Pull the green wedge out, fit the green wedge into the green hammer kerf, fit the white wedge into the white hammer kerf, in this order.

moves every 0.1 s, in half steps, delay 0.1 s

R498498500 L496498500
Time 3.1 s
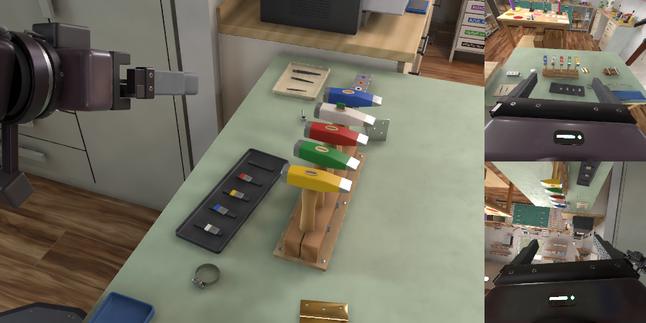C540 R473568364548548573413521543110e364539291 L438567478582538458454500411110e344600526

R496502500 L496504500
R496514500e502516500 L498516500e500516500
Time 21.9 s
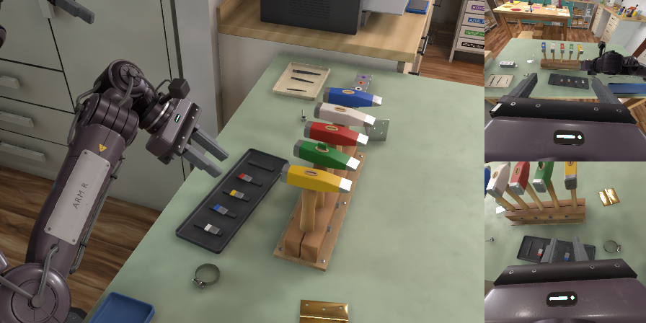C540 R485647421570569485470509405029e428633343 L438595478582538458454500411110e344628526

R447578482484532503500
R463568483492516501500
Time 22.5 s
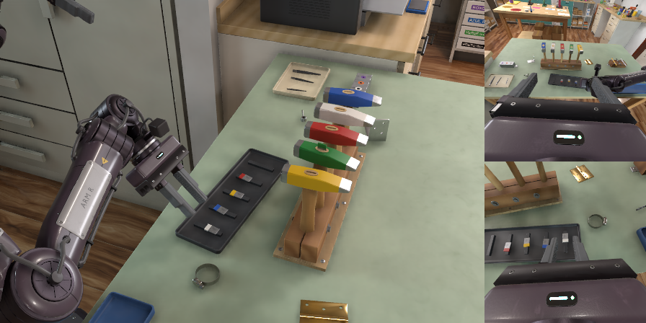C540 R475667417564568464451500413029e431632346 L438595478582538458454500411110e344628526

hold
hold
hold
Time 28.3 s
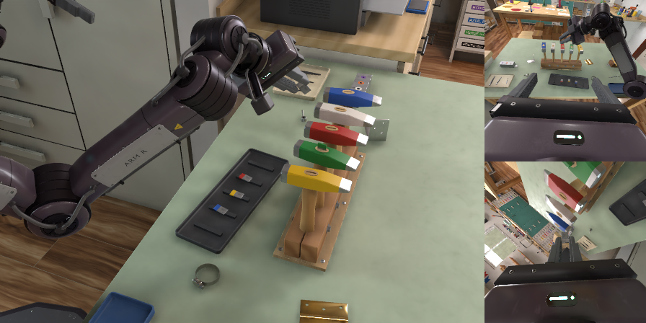C540 R523618445557565550422562507013e426631392 L438595478582538458455500411110e344628526

R546496505524522552500
R548502504524524550500
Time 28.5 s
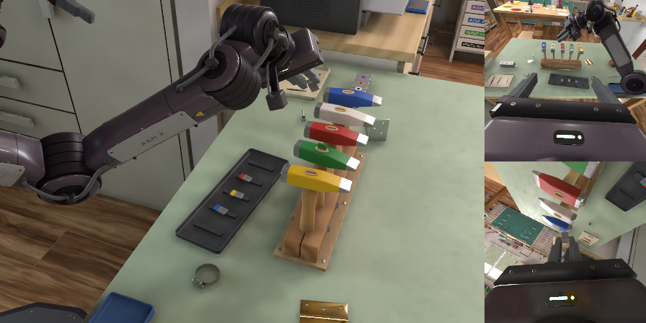C540 R528618446546571553412544518013e430622398 L438595478582538458455500411110e344628526

R548508502522524547500
R546514499519522537500
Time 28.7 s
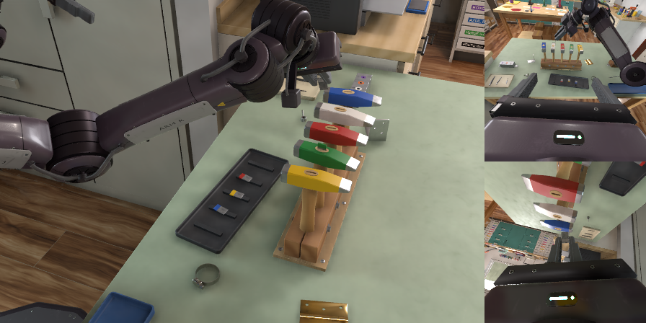C540 R533619448536574556407523528013e435614400 L438595478582538458455500411110e344628526

R540520493516518523500
R525524490509510511500
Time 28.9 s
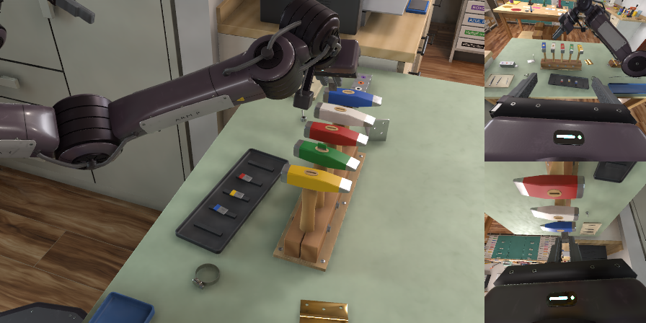C540 R538621449528575560407507536013e440608398 L438595478582538458455500411110e344628526

R513524489
R506520494
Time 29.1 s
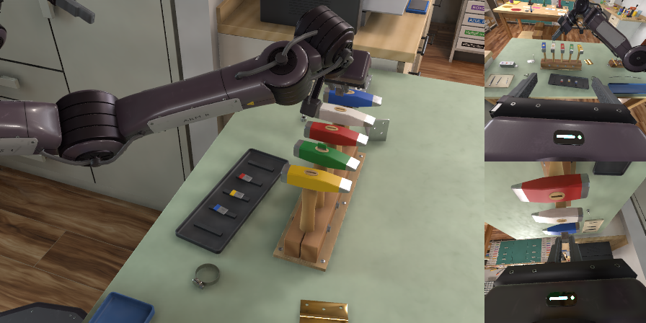C540 R541624449526574562408500539013e442606397 L438595478582538458454500411110e344628526

R502516494
R500506494
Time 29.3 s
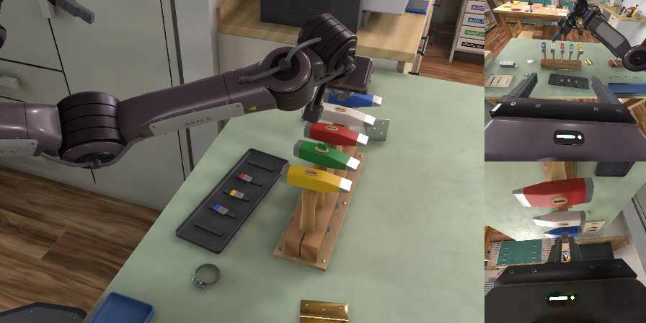C540 R542626449527574561408500540013e442606396 L438595478582538458454500411110e344628526

hold
hold
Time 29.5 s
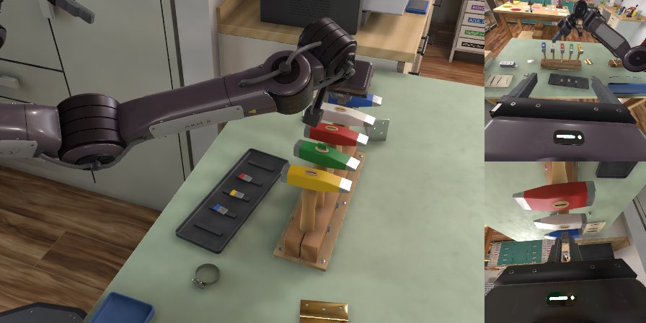C540 R542627448527574561408500540013e442607396 L438595478582538458454500411110e344628526

R498498496
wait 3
R496498496
hold
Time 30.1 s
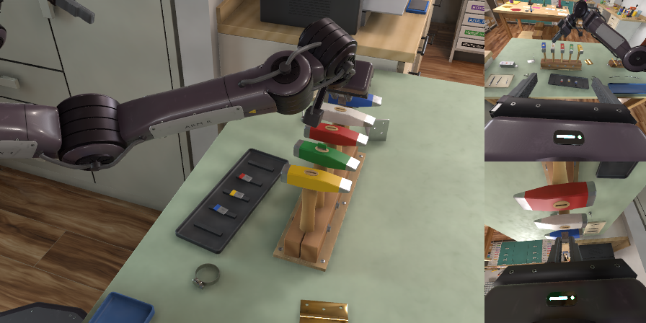C540 R542627448527574561408500540013e442607396 L438595478582538458454500411110e344628526

hold
hold
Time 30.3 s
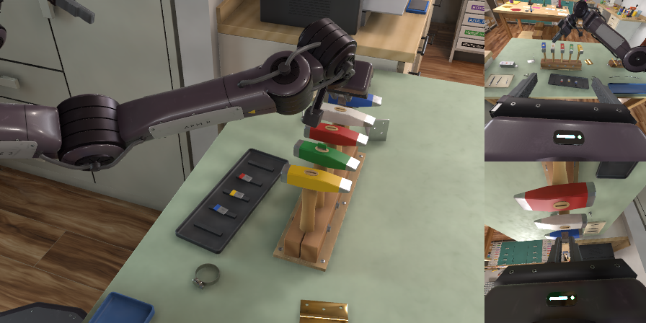C540 R542627448527574561408500540013e442607396 L438595478582538458454500411110e344628526

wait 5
R496502496
R496506496
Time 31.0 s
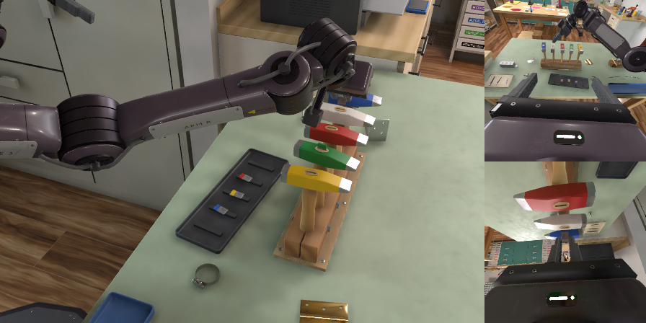C540 R542627448527574561408501540013e442607396 L438595478582538458454500411110e344628526

R496508498
R498508498
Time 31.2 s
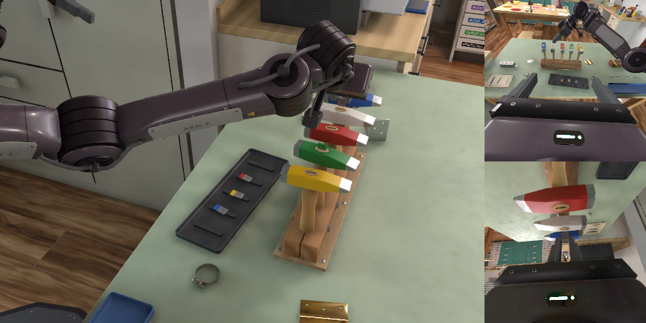C540 R542628448527574561408501540013e442607396 L438595478582538458454500411110e344628526

R498508496
R498506496
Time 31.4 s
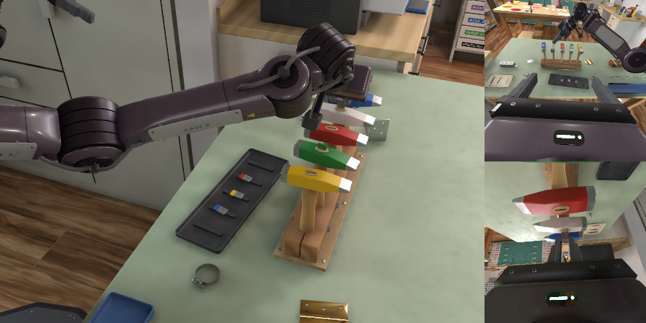C540 R542629448527574561408500540013e442608396 L438595478582538458454500411110e344628526

R496506498
R496504498
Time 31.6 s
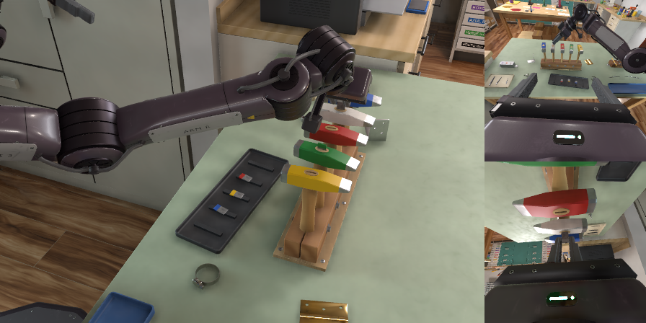C540 R542630448527574561408500540013e441608395 L438595478582538458454500411110e344628526

R498502498
hold
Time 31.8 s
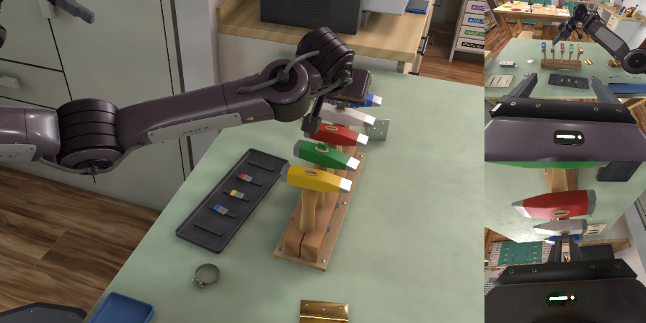C540 R542630448527574561408501540013e441608395 L438595478582538458454500411110e344628526

hold
R498504496
R498508496
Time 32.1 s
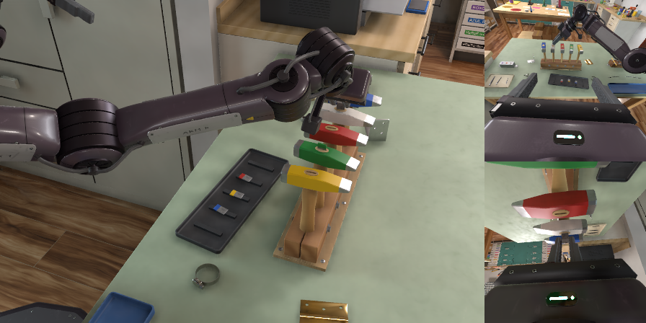C540 R542630448527574561408501540013e441608395 L438595478582538458454500411110e344628526

R496512498
R496514498
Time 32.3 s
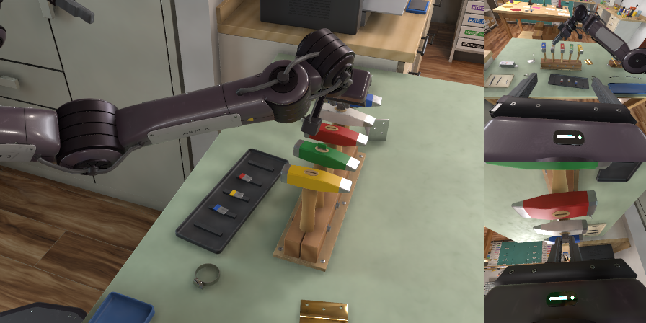C540 R542631448527574561408501540013e441609395 L438595478582538458454500411110e344628526

R496516498
R498520498
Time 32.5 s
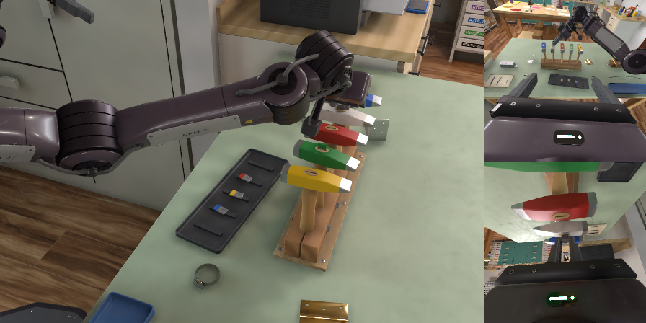C540 R542631448528574562408501540013e441609395 L438595478582538458454500411110e344628526

R498524496
R496526496
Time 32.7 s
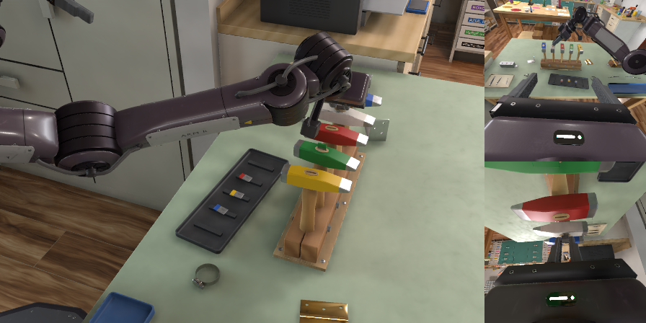C540 R542632448528573562408501540013e441609395 L438595478582538458454500411110e344628526

R496530496
R496530496
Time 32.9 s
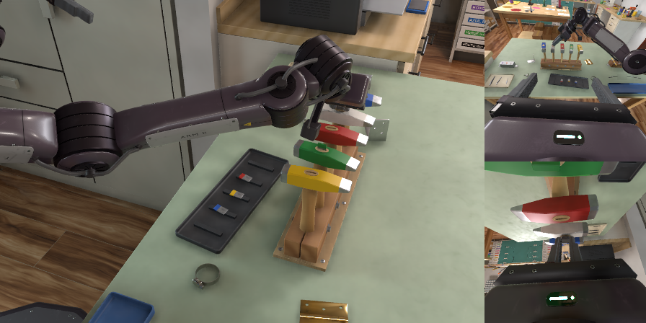C540 R542633448529573562408501540014e441610395 L438595478582538458454500411110e344628526

R496532496
R500500498498500502500
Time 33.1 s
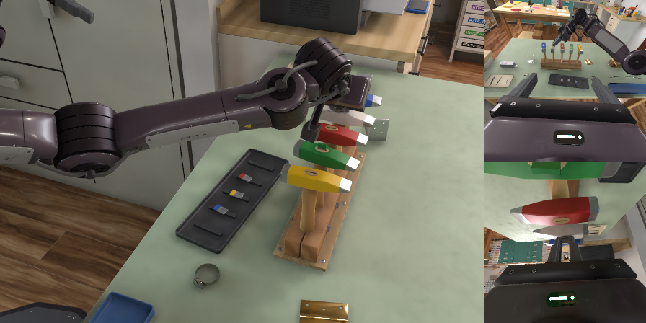C540 R542633448529573562408502540013e441610395 L438595478582538458454500411110e344628526

R498498498
hold
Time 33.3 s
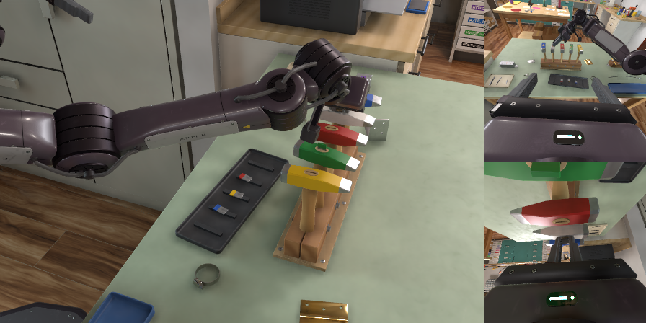C540 R542633448528573562408501540013e441610395 L438595478582538458454500411110e344628526

R498498496
hold
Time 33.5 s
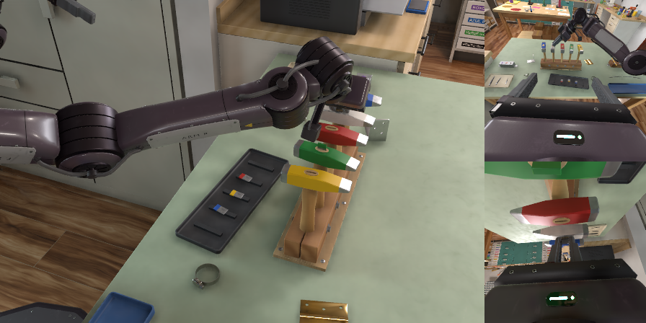C540 R542633448528573562408501540013e441610395 L438595478582538458454500411110e344628526

hold
R496498496498500502500
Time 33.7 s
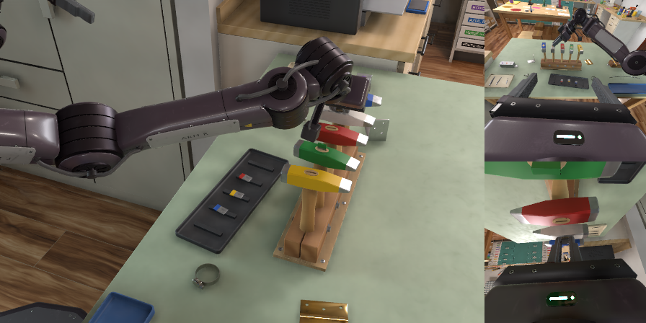C540 R542633448528573562408501540013e441610395 L438595478582538458454500411110e344628526

R496496496
R496494496
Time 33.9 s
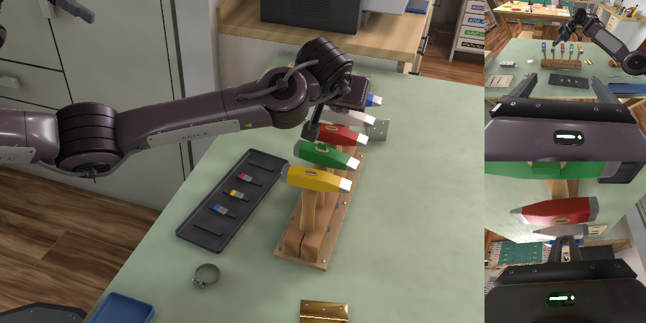C540 R542633448528574562408501540013e441610395 L438595478582538458454500411110e344628526

hold
hold
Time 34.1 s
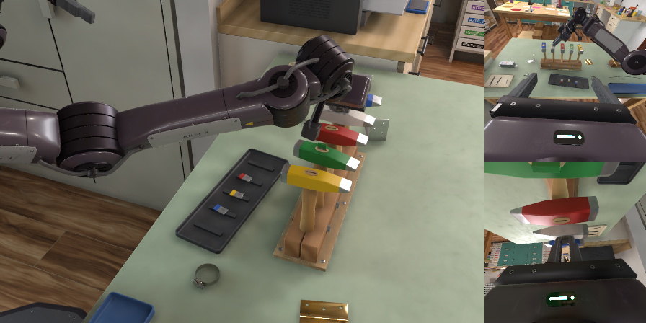C540 R542633448527574561408500540013e441610395 L438595478582538458454500411110e344628526

R496494496500500500513
R496496496
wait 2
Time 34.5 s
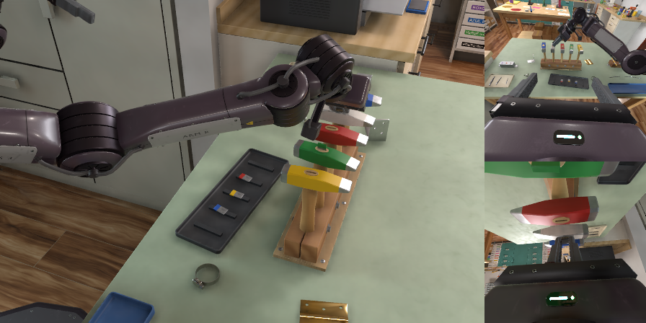C540 R542633448527574561409500540013e441610395 L438595478582538458454500411110e344628526

hold
R496496498500500500535
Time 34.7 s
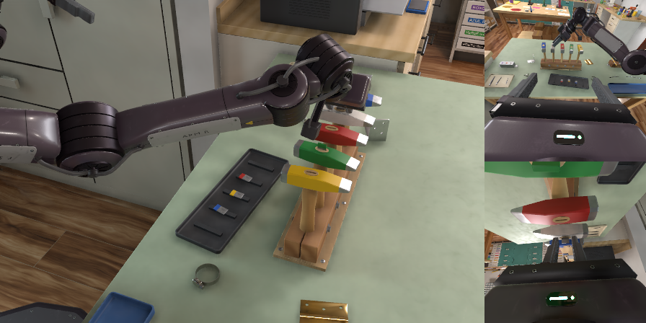C540 R542633448527574561409501540026e441610395 L438595478582538458454500411110e344628526

R498480498
R498462496
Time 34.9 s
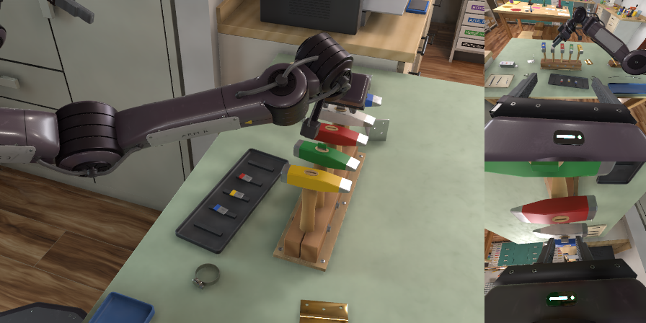C540 R541632448527575561409501540048e441609395 L438595478582538458454500411110e344628526

R487448485496504496500
R474442470487510493500
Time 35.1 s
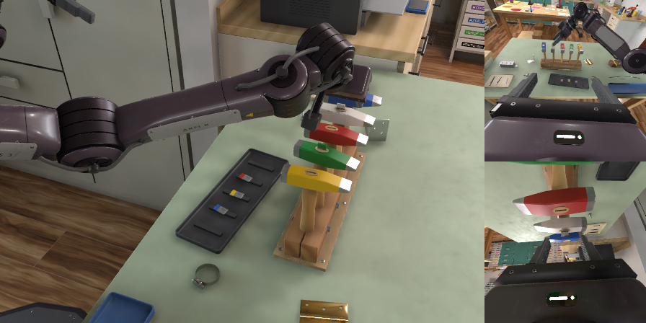C540 R541628447528575560409501541060e441608396 L438595478582538458454500411110e344628526

R461438455481516489500
R452436445477518488500
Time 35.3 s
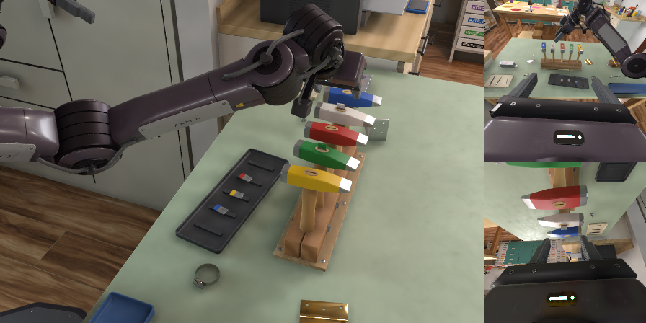C540 R538621444533577555411507545060e439611398 L438595478582538458454500411110e344628526

R452442447477518490500
R461452455479516492500
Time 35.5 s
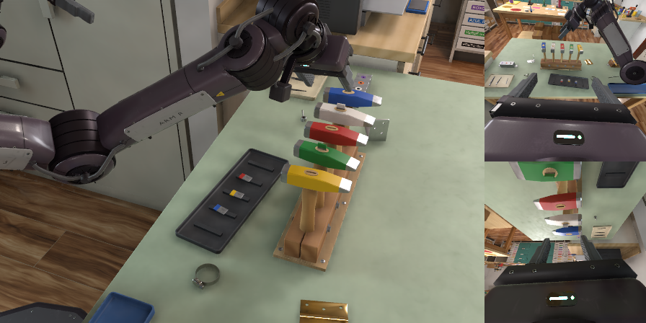C540 R533614438541579545415515550060e435615398 L438595478582538458454500411110e344628526

R474468468485510493500
R482480479490506497500e501512484
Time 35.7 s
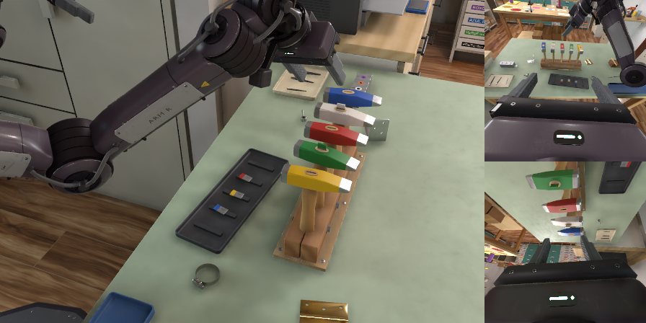C540 R529609434546581537418521554060e434618397 L438595478582538458454500411110e344628526

R489490489
hold
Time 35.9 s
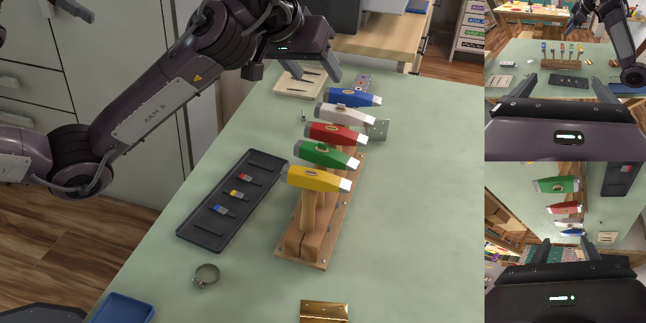C540 R528608432547581534420524555060e434620395 L438595478582538458454500411110e344628526

hold
hold
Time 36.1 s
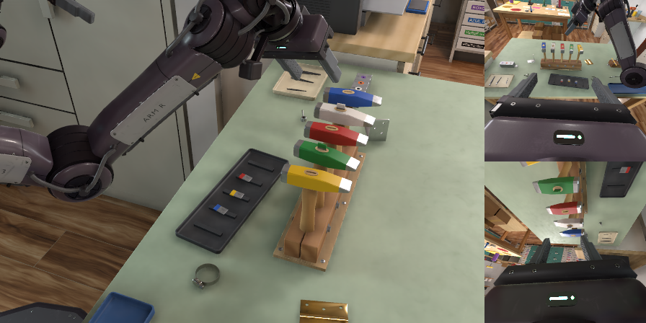C540 R527608432547582534420524555060e434620395 L438595478582538458454500411110e344628526

hold
hold
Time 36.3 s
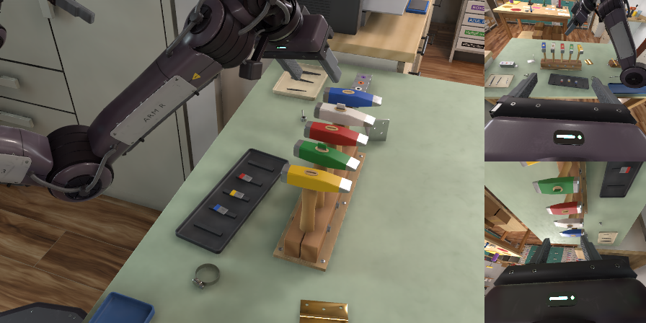C540 R527608432547582534420524554060e434620395 L438595478582538458454500411110e344628526

hold
hold
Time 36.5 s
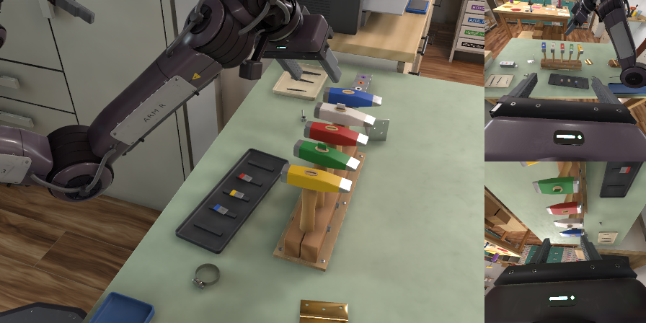C540 R527608432547582534420524554060e434620395 L438595478582538458454500411110e344628526

hold
hold
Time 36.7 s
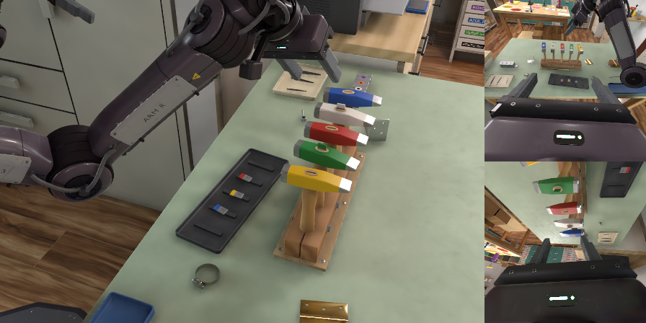C540 R527608432547582534420524554060e434620395 L438595478582538458454500411110e344628526

done
